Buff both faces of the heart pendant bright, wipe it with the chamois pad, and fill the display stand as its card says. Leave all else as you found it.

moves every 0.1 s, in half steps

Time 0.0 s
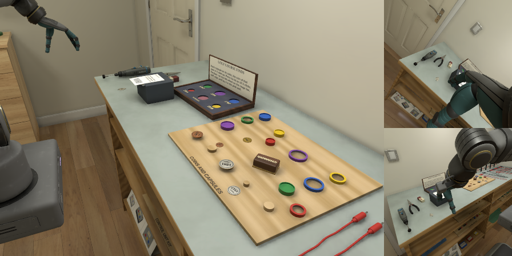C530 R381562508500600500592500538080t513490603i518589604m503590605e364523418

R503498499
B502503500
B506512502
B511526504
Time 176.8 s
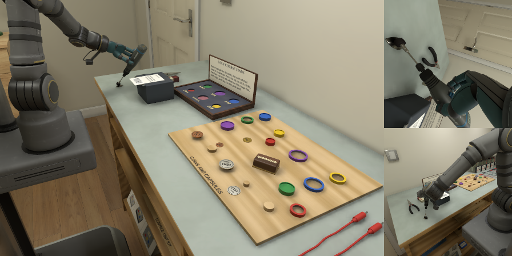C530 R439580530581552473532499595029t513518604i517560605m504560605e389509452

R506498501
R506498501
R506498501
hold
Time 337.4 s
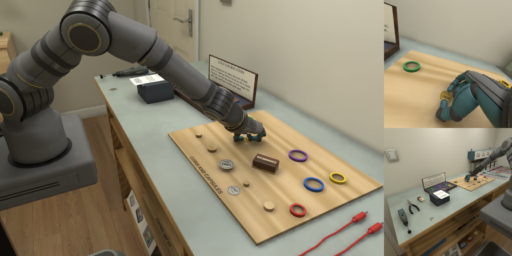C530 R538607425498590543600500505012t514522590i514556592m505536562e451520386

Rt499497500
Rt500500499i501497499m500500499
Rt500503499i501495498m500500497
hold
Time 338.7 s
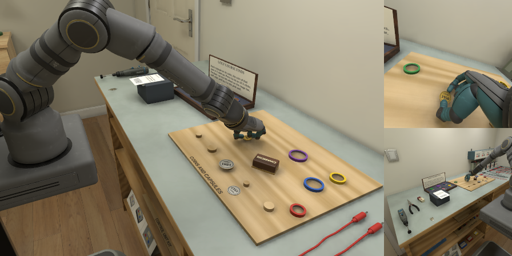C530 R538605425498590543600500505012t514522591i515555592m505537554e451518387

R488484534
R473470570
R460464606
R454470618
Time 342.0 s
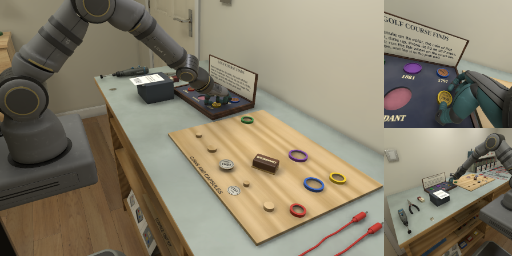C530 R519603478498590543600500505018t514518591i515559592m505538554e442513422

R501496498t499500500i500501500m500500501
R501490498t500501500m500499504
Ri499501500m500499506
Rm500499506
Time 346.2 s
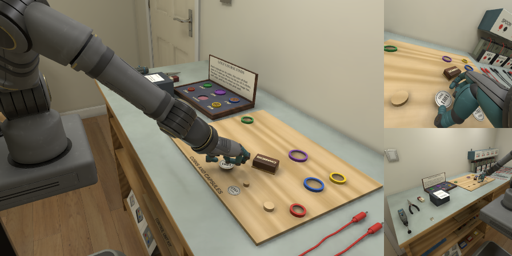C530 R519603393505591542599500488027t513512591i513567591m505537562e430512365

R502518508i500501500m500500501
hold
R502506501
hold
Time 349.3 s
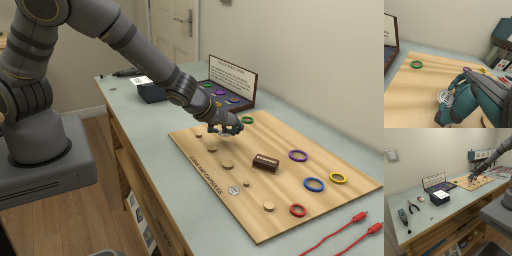C530 R521599425505591542599501486020t514516591i514561592m505537557e437506387

R506494640
R506496640
R505496637500502500500
R505498633
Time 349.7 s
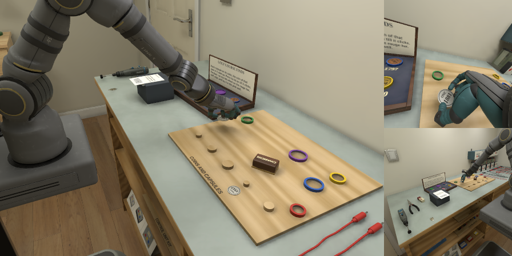C530 R522599446506590542599501484020t514516591i514561592m505537557e438505406

R504496634500502500500
R506496635
R506496640498502499500
R507494643499502497500
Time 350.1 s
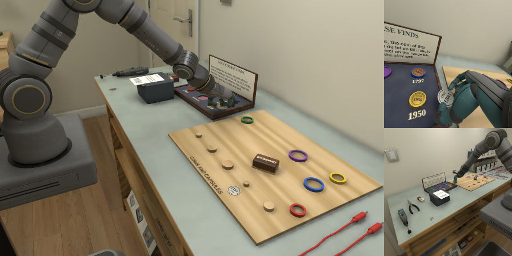C530 R523599467506590542598502482020t514516591i514561592m505537557e434510430

R507494643499502497500
R505496642499502497500
R505500633499504497500
R503504620
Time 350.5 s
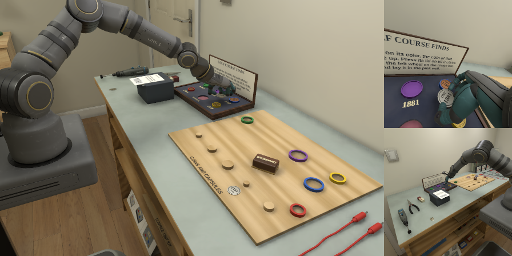C530 R524599490507591542598501481020t514516591i514561592m505537557e426524451

R501506594501504498500
R501506564i500495499m500500499
R501504535t500503499e497538519
Rm500500498e497520510
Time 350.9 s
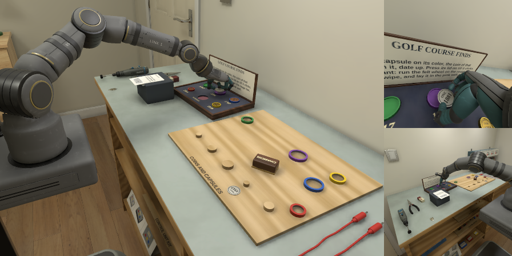C530 R524600503508591541598500480020t514516591i514561592m505537556e425535457

Rt500501500i501496499m500500499
hold
R501500498m500500501
hold
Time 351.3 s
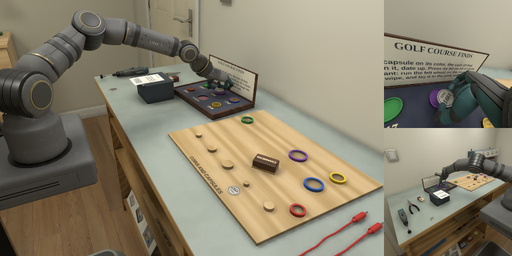C530 R524600503508590542598500480020t514516591i514561592m505537556e424536458

R501502503
R500508516
R501514523
R503516520
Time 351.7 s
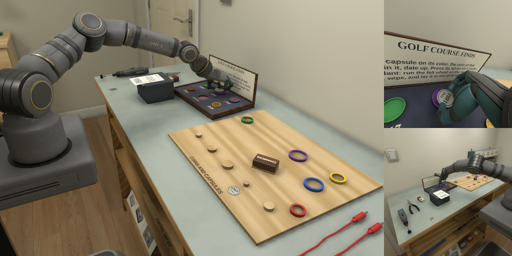C530 R524601505508590542598500480020t514516591i514561592m505537556e425538458

R507512508
R507510499
hold
R505504496
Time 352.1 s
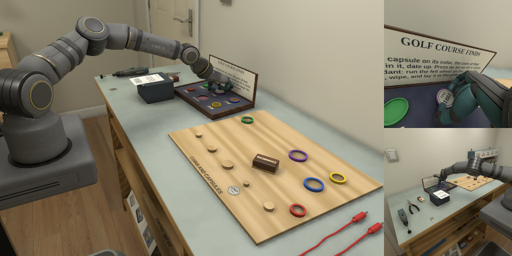C530 R525603507509590542598500480020t514516591i514561592m505537556e426540459

R502502496i500498499
Rt499500500i500499500
R501502498t500499500i500501500
Rt499498500i500502500
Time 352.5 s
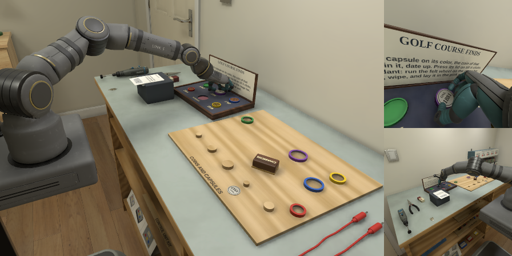C530 R525603506508590542598500480020t515515591i514561592m505537556e426540459

Rt499497500i500503500
Rt499496500i500504500
Rt498496500i499504500
Rt498496500i499504500
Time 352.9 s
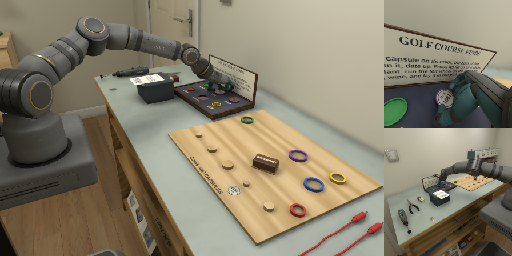C530 R525603506509590542598500480024t514513591i514563592m505537556e426540459

Rt499498500m500500501
R501494498t501501500i500501500m500500503
R501490498t501502500m500500504
Rm500500504
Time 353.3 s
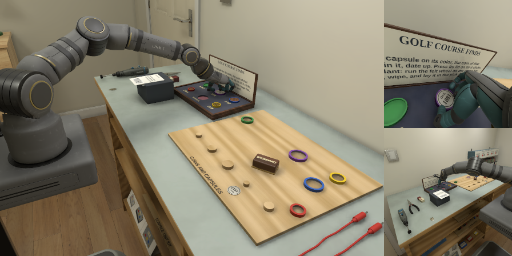C530 R525603506509590542598500480027t513511591i514566592m505537559e426540459

Rt500501500i500499500m500500503
hold
Rt500501500m500500501
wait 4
R500498496
hold
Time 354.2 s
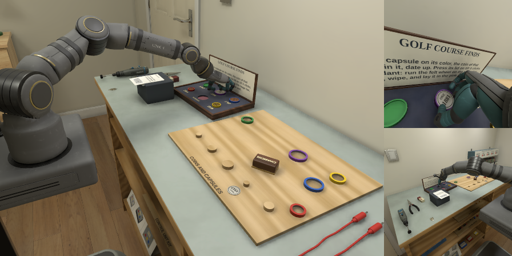C530 R525602506509590542598500480025t513513591i514565592m505537562e426540459

hold
hold
R501490498
R500482491500502500500i500499500
R500476454
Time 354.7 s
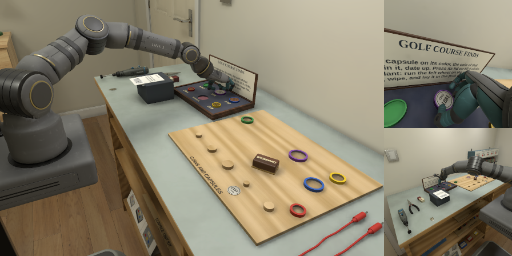C530 R525601506509590542598500480025t513513591i514565592m505537562e426539458

R499478410500504500500
R496484373500506500500
R494492356500506500500
R492498352499506502500i500501500
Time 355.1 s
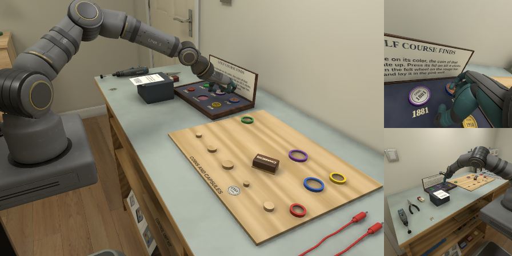C530 R525598490510590542597500477025t513513591i514565592m505537562e425527453

R492500352499506502500
R492502352
R494502353499504502500
R494502353499504502500
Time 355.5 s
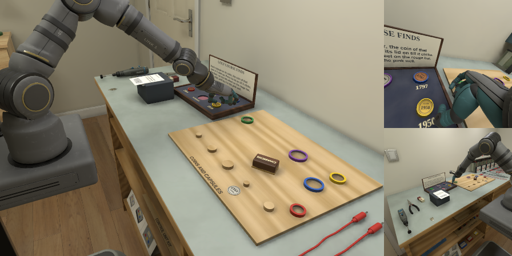C530 R524599469511590541597500474025t513513591i514565592m505537562e431512436

R494500353
R494500353500504500500
R494498353
R495498354501504498500
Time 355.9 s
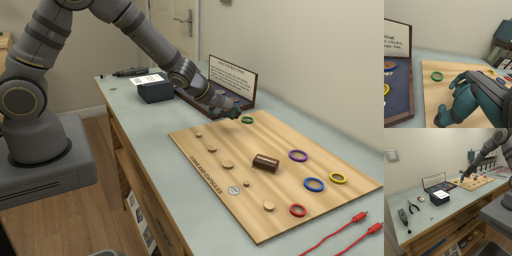C530 R523599443512591541596501472025t513513591i514565592m505537562e436505411

R495498354
R495500351500504500500
R495502351500504500500
R495504351
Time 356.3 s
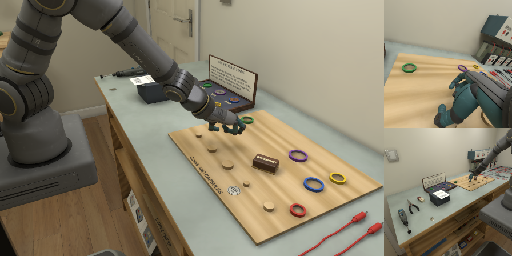C530 R522599420513591540595500470025t513513591i514566592m505537562e435504392

R495506351500504500500
R495504349500506500500
R495506349
R495506351500506500500
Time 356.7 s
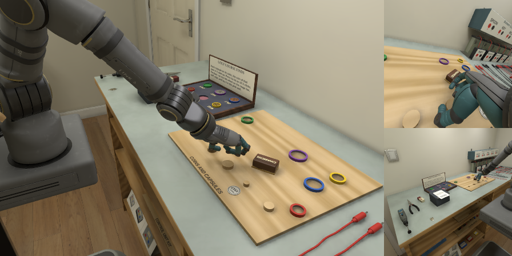C530 R521600397514591540595500468025t513513591i514566592m505537562e431507376

R494508353500506500500
R494508365500508500500
R495510379500508500500
R495508409500508500500
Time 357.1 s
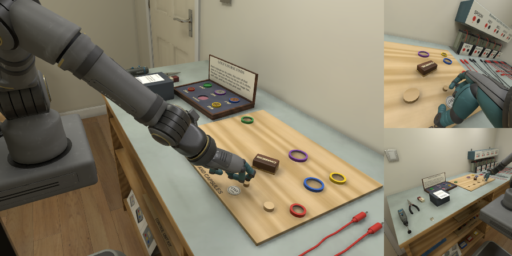C530 R520601375515590540594500465025t513513591i514566592m505537562e426511364

R496508436
R499506465
hold
hold
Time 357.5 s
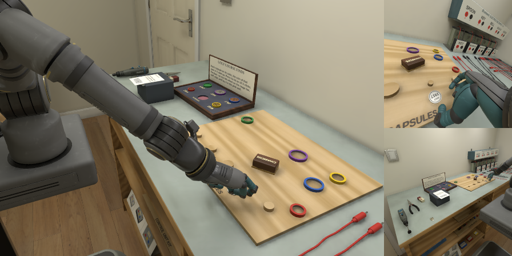C530 R519602367516590540593500463025t513513591i514566592m505537562e425514360

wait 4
R501500503
hold
hold
R508508523t500501500i500498500
R515518540t500503499i500496499m500500499
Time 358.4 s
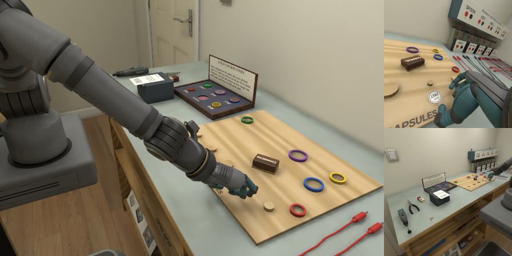C530 R520603367516591539593500462025t513513591i514565592m505537562e425514360

R514524542t500501500i500499500m500500501
R510522528t500503499i500497499m500500499
R503516511t500501500i500501500m500500501
R503510504t500500501
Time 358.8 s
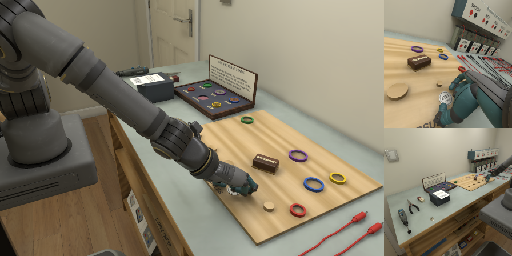C530 R521606372516591539593500462021t513515590i514562591m505537562e429515361

Rt500499500
Rt500499500
R500502500
Rt501504500i501495500
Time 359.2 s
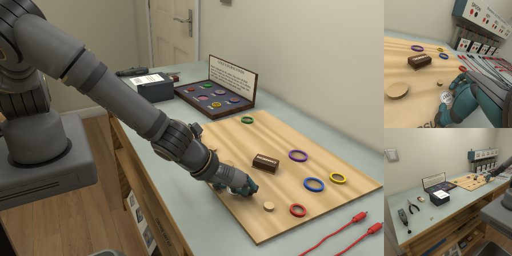C530 R521607372516591539593500462022t514515590i514564591m505537563e429515361

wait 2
Rt500503500i500497500
hold
Rt500503500
Rt499499500
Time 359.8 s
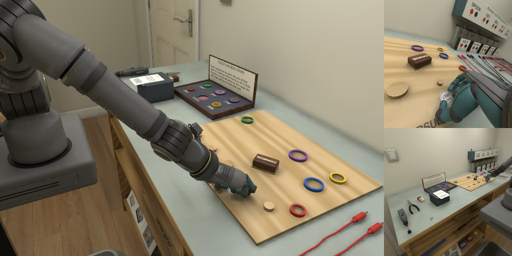C530 R521607372516591539593500462014t514520591i514558591m505537563e429515361

Rt499501499i500497499m500500498
Rt500502499i501496499m500500497
Rt500503499i501496499
R502496501m500500497
R502488501t500501499i500497499m500500497
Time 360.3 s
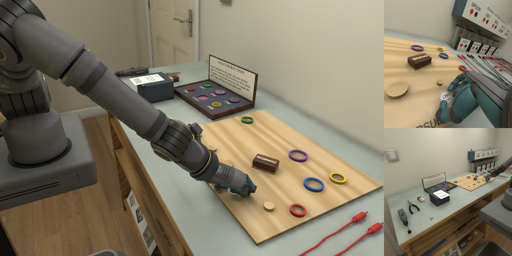C530 R521607372516591539593500462014t514520590i515558591m505537559e429515361

R502484501
hold
hold
hold
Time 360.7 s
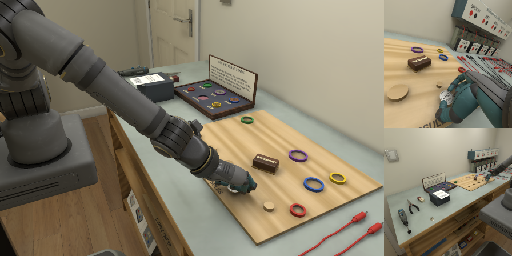C530 R521605372516591539593500463014t515520590i514558591m505537557e428514362

hold
R499482540500498500500
R496466582500496500500
R493460621500494500500
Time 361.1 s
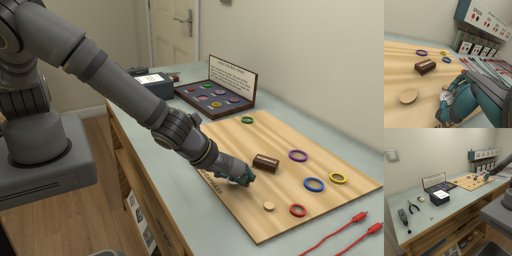C530 R521602379516590540593500464014t515520590i514558591m505537557e428512365

R493466638499492502500
R493476642499492502500
R494482645500492500500
R493484647500492500500
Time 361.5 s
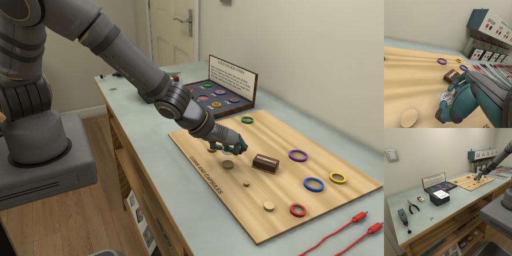C530 R520598401514591540595500467014t515520590i514558591m505537557e430505378

R491486646
R491488646500494500500
R493490647500494500500
R493490647500494500500
